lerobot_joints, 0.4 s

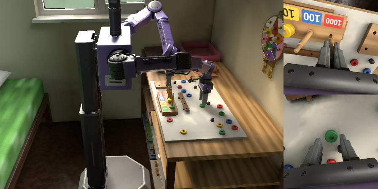R joints 96 5 58 67 -49 -75 75, 555 -8 60, 0 0 -100, -4 100 0, 42. L joints 122 34 46 129 -64 -65 102, 360 119 114, 0 0 -100, -3 100 0, 11. Torso joints 754. Base. Camera 102 -1481 920, 5 88 -48, 100 -6 0
{"right_j1.pos": 96.2, "right_j2.pos": 5.0, "right_j3.pos": 58.0, "right_j4.pos": 67.3, "right_j5.pos": -49.5, "right_j6.pos": -75.4, "right_j7.pos": 75.2, "right_grip.pos": 45, "left_j1.pos": 122.3, "left_j2.pos": 34.0, "left_j3.pos": 46.4, "left_j4.pos": 129.1, "left_j5.pos": -64.1, "left_j6.pos": -65.5, "left_j7.pos": 101.7, "left_grip.pos": 11, "t1.pos": 754.4, "forward.pos": 0.0, "left.pos": 0.0, "turn_left.pos": 0.0}

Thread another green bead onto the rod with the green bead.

{"right_j1.pos": 93.0, "right_j2.pos": 3.1, "right_j3.pos": 56.4, "right_j4.pos": 64.1, "right_j5.pos": -50.9, "right_j6.pos": -72.6, "right_j7.pos": 73.5, "right_grip.pos": 45, "left_j1.pos": 121.7, "left_j2.pos": 33.5, "left_j3.pos": 45.7, "left_j4.pos": 129.6, "left_j5.pos": -65.9, "left_j6.pos": -64.4, "left_j7.pos": 102.7, "left_grip.pos": 0, "t1.pos": 754.4, "forward.pos": 0.0, "left.pos": 0.0, "turn_left.pos": 0.0}
